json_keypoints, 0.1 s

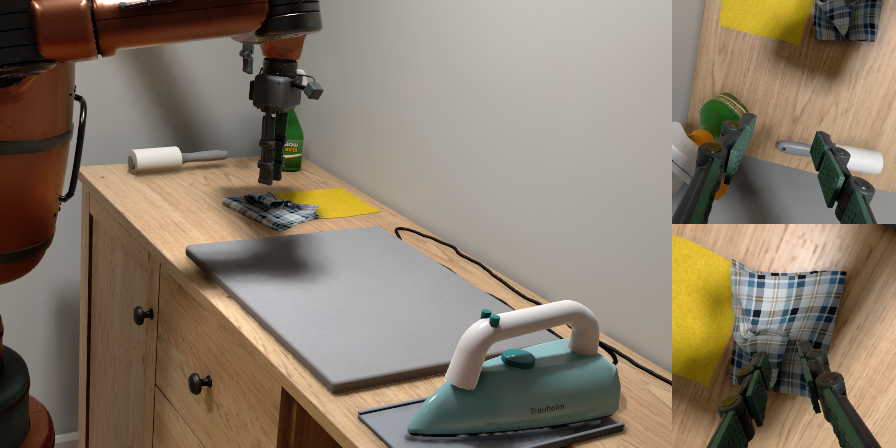R 595 -13 902, -3 -3 -100, -77 -64 4, 30. L 662 180 1067, 0 0 -100, -100 -1 0, 58. Camera -244 -1626 1431, 50 81 -32, 86 -49 10
{"right": {"points": [598.5, -9.4, 1022.3, 614.0, 2.4, 901.3, 575.8, -29.1, 903.5]}, "left": {"points": [662.0, 180.6, 1187.3, 622.8, 179.8, 1067.4, 701.0, 180.8, 1067.3]}}

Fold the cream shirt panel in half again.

{"right": {"points": [598.5, -8.8, 1003.1, 608.2, 4.8, 881.7, 579.5, -35.5, 885.0]}, "left": {"points": [662.1, 180.7, 1187.1, 622.9, 180.0, 1067.1, 701.0, 181.0, 1067.0]}}
